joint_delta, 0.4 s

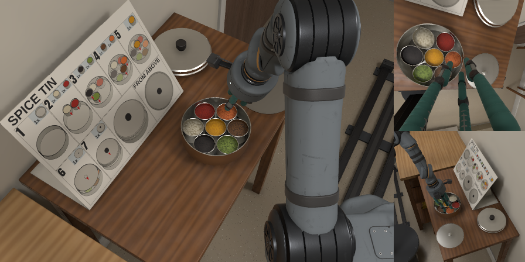R joints -33 87 35 115 27 13 42, 471 -256 97, 28 -22 -94, 73 -59 35, 35. Torso joints 806. Camera 240 318 914, 27 -46 -85, -86 -52 0

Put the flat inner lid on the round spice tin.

R166889632298873506095500
